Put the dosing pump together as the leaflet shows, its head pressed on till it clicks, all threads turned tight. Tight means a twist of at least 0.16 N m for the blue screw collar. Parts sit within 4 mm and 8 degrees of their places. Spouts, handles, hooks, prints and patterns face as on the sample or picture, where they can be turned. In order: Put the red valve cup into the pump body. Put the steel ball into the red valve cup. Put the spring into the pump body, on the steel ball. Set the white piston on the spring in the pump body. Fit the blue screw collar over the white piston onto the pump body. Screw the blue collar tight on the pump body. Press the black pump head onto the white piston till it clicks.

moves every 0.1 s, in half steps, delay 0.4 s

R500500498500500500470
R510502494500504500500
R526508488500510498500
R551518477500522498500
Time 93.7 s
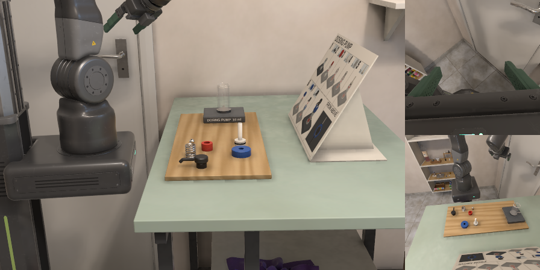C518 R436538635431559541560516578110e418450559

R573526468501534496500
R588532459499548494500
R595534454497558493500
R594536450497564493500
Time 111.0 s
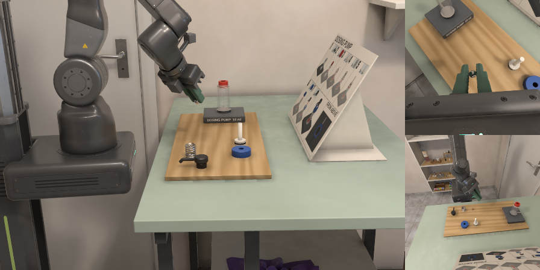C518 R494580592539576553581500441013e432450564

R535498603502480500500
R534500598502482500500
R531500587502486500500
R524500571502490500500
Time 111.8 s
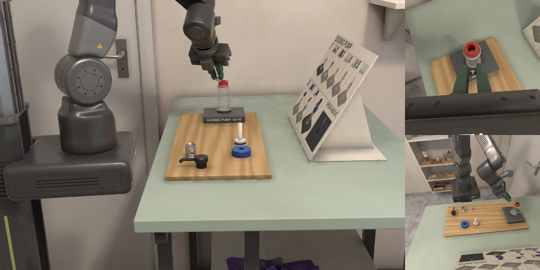C518 R508574634521576562594500467013e444453576

hold
hold
hold
hold
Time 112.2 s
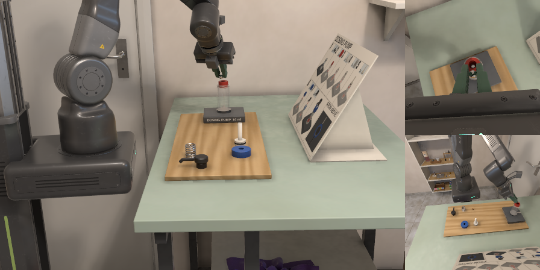C518 R511575640520575563595501468013e448454581

R497498495
hold
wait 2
R503502513
R509502525
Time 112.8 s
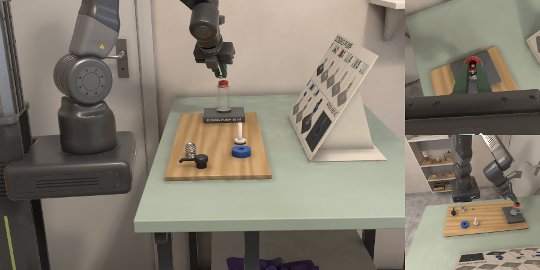C518 R511575639521575563595501468013e448454581

R510504529
R509506525
R505510514
R501510504
R499510498
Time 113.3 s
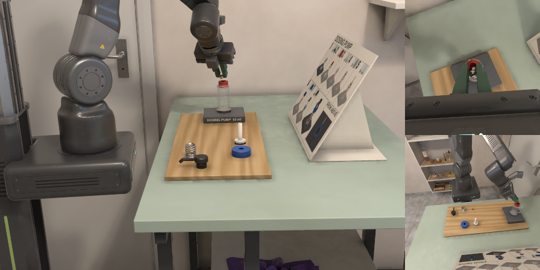C518 R511575642520575563595501468013e449455582

R499508498500500500511
hold
hold
hold
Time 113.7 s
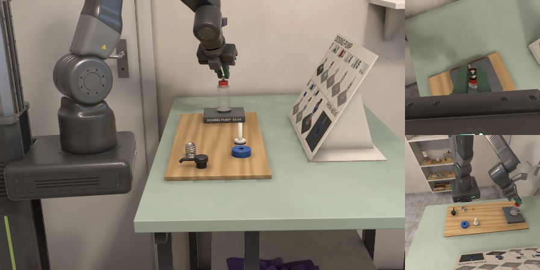C518 R513577646521575563595501468013e451456585

hold
hold
hold
hold
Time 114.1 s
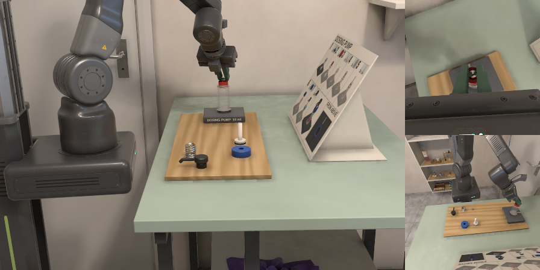C518 R513578646520575563595501468019e452457585

R497484493
R494468482
R484466455500504498500
R475476430500508500527
R470494411500514500500
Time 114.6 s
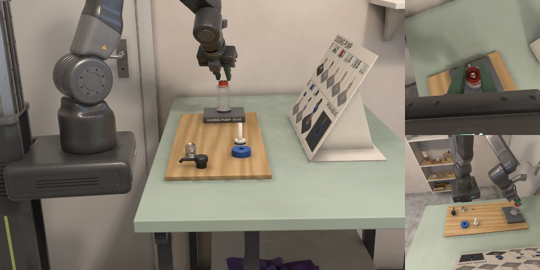C518 R513578646520575563595501468024e452457585

R468508402500518500500
R466516400498520500500
R468518400498522500500
R468520400500524500500
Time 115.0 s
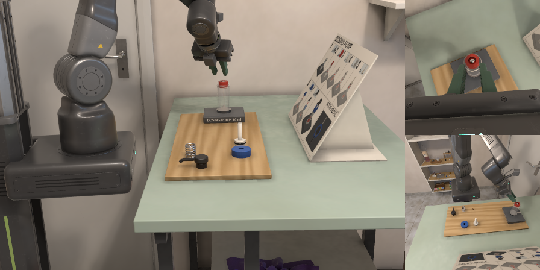C518 R509572635523575562593501464024e444453578

R468520398500526500500
R467520398498526500500
R467520398498526500500
R468520400500526500500
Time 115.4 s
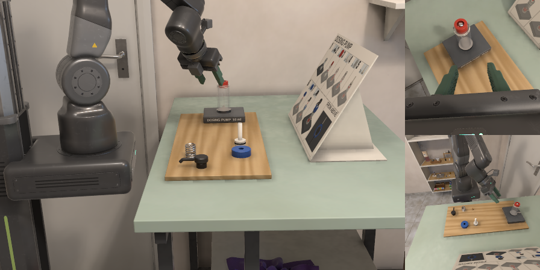C518 R502575614533575557587500450051e436451570

R468520400500526502500
R470524399498524501500
R470528399498522500500
R473538403500520500500
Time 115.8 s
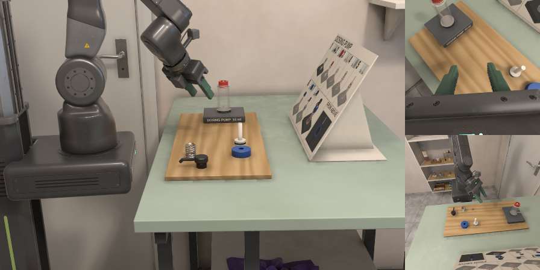C518 R495580592544575550576500434051e430450565

R478546411500516502500
R487554431500512502500
R498554456
R505546481
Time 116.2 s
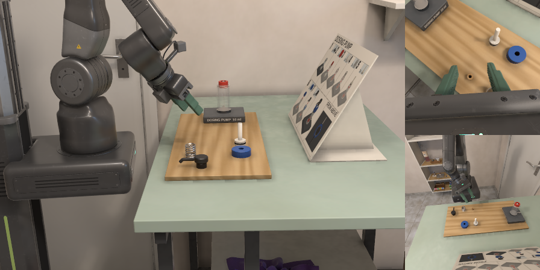C518 R489585571552575542563500422051e432450560

R505534495
R501518502
hold
hold
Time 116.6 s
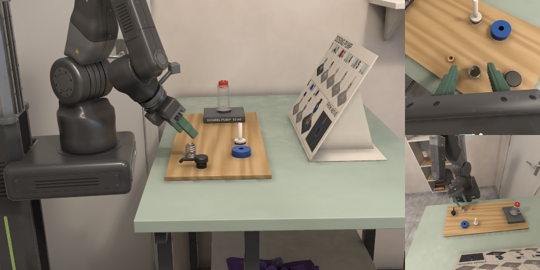C518 R487596558554575538558500418051e451456542

hold
hold
hold
R501500502
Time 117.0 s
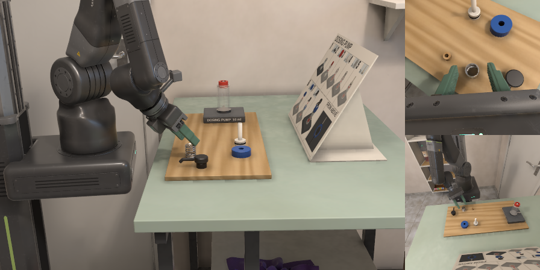C518 R487599558554575538558500418051e458460535

R501500504
hold
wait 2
R503510505
R508520508500502500500
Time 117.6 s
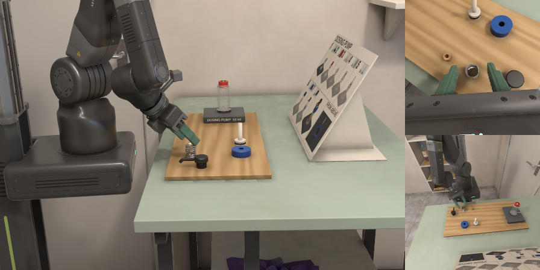C518 R487599558554575538558500418051e458460535

R509524506
R503520505
R500510502
hold
hold
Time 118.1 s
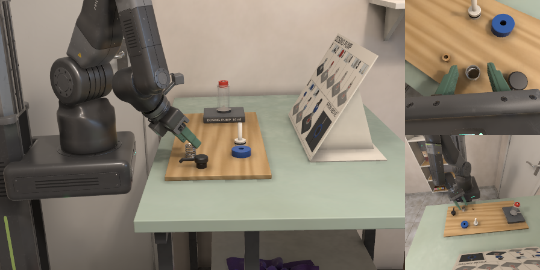C518 R489602559554575538557500418051e462463532

R500500502498500500470
hold
R500500502500500500500
hold
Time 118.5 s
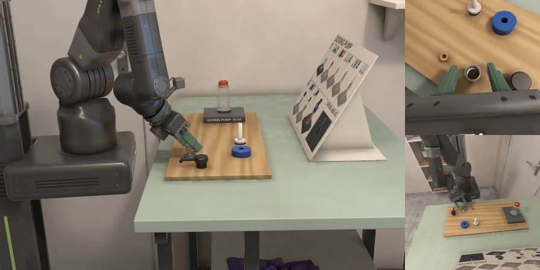C518 R489604559554575538557500418051e466466528

hold
hold
hold
R498500500500500500493
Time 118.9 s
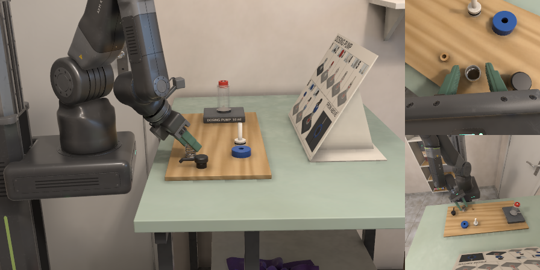C518 R489604559554575537557500418034e466466528

R498500500500500500504
R500500502
hold
hold
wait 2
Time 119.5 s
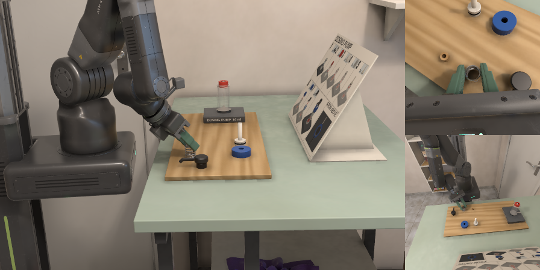C518 R489604559554575537557500418027e466466528

hold
R500484502
R500466502
R500442510500496500500
R504424517500494500500
R509414533498490500500
R511412548498484500500
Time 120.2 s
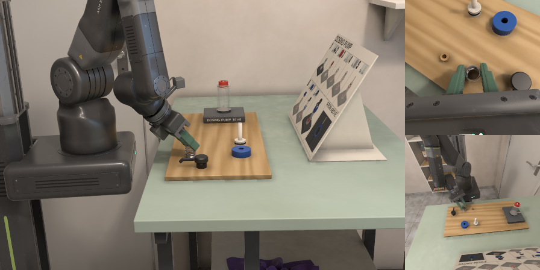C518 R489603559554575537557500418027e464465530

R517422566500480500500
R521434579502478500500
R526450590502476500500
R527464597502476500500
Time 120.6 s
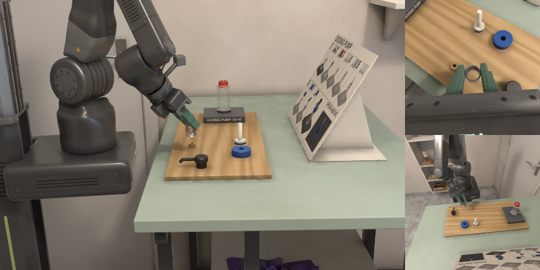C518 R490588563552575540561500420027e441452553

R528478601502474500500
R528486601502474500500
R529494603502474500500
R529500603502474500500
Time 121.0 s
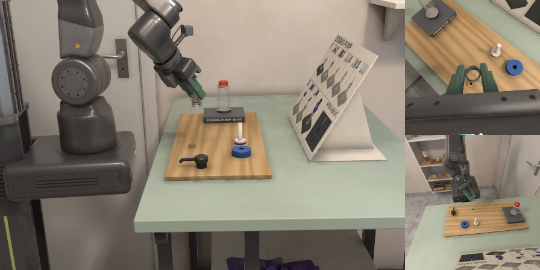C518 R494574579545576547573499431027e419450564

R529502603500476500500
R528502601500478500500
R526502601502480500500
R527504597502482500500
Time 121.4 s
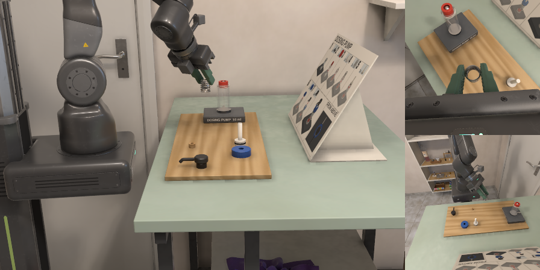C518 R500570600535576555584500446027e424450564

R525504584502488500500
R521502569502492500500
R513500548
R509500531
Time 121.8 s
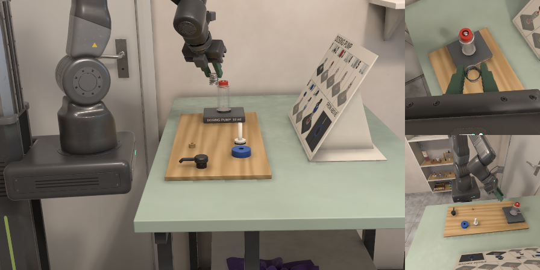C518 R506570622526576560592499461027e436451571

R505500515
hold
hold
hold
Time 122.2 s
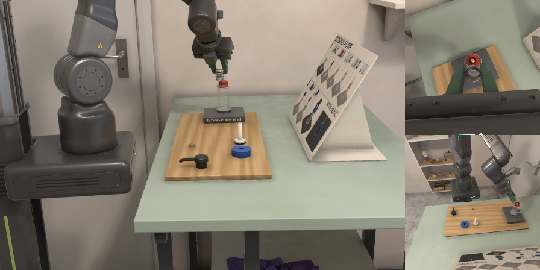C518 R510571638521576562595500468027e443453578

hold
R499500498
R499500496
R499498494
R499498496
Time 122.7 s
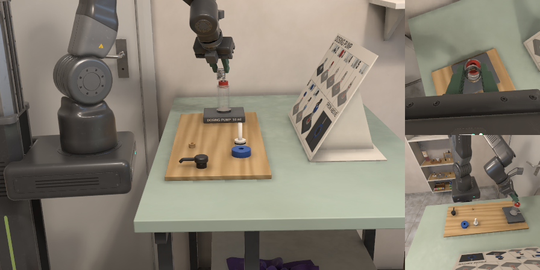C518 R511571640521575562595500468027e444453579

hold
hold
R504500511
R507502524
R508504529
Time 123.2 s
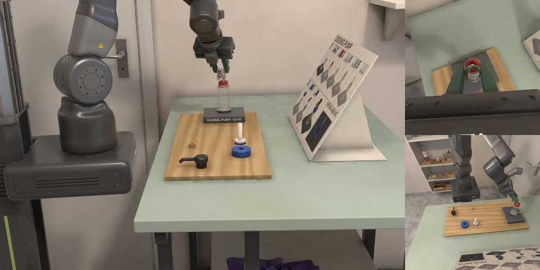C518 R511571639521575562595500468027e444453579

R507504524
R503506513
R501508504
R498510500
R499514498
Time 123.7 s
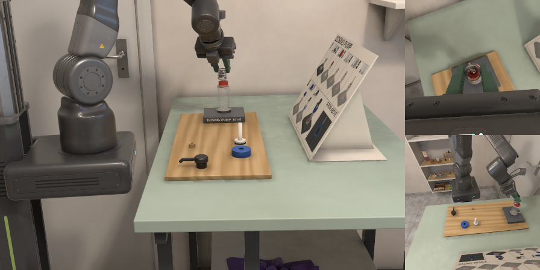C518 R512572643521575562595500468027e446454581

R499518498
R500524498
R500528498
R500528498
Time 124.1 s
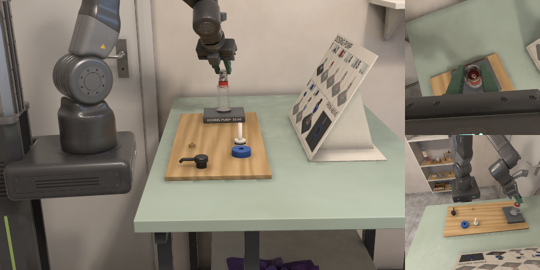C518 R513574645521575562595500468027e448455583

R499528498
R499524498
hold
R499504498498500500512
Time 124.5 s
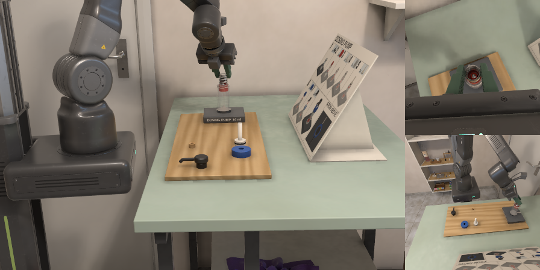C518 R512577645521575563595500468027e451456585

hold
hold
R500500498
hold
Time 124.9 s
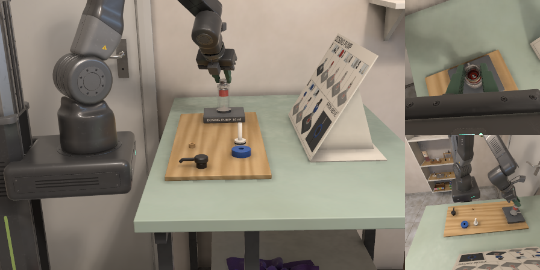C518 R512580645521575563595500468027e454457586

hold
R498500500
hold
hold
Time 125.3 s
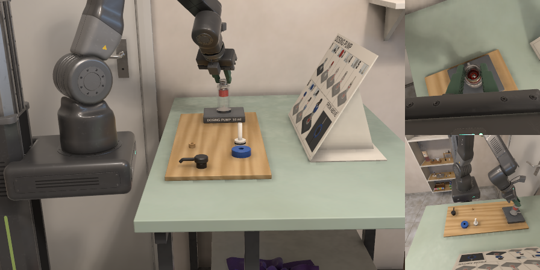C518 R513580645521575562595500468027e454457586

hold
R497482493
R496468483
R496464456500506500500
R500470430500514500497
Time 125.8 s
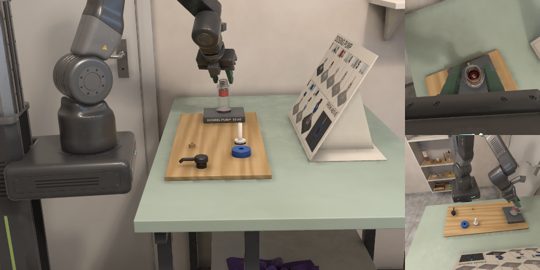C518 R513581645521576562595500468039e454457586

R503484408502522500500
R506500397500528500500
R508508395500532500500
R508510395500534500500
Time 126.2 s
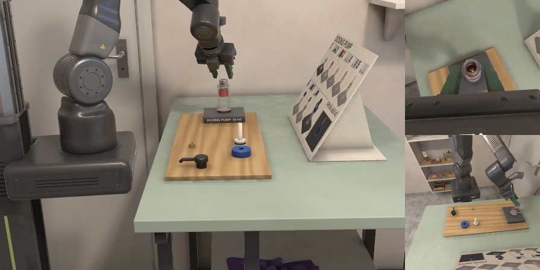C518 R512575639523576561594500465039e449455582

R506510395500534500500
R506510395498534500500
R509514393500536500500
R511520394500534500500
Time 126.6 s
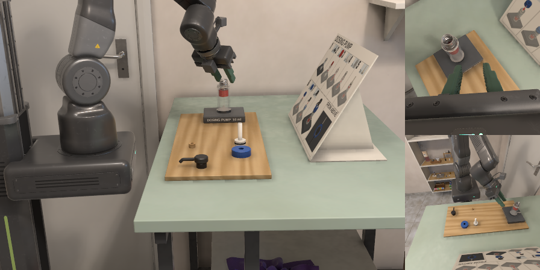C518 R514575618535575556584500446036e443452573

R514528398500530500500
R515538409498526500500
R516546430498518500500
R517550455500510502500
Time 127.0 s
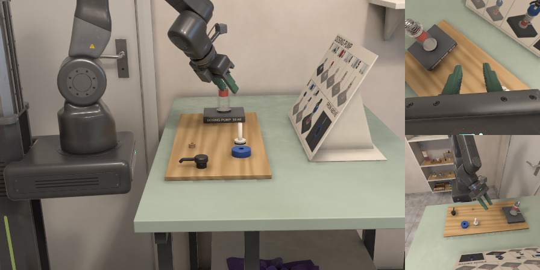C518 R515577595548575546568501427036e440451568

R515542479500506500500
R509530496
R501514502
R500504502
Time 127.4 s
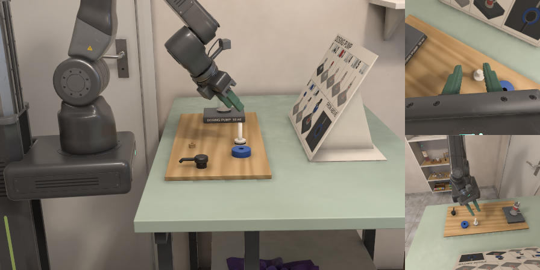C518 R519586578555575537555500417036e449453562

hold
hold
hold
hold
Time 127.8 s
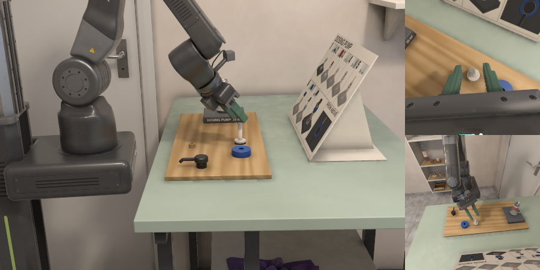C518 R521591577556575536554500416036e460457559

R497500503
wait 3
R503508503
R507520506
R507526506
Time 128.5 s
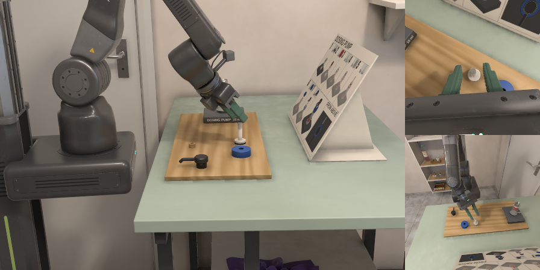C518 R520591577556575536554500416036e460457559

R503526503
R501522502500498500500
R500516500
R498508500
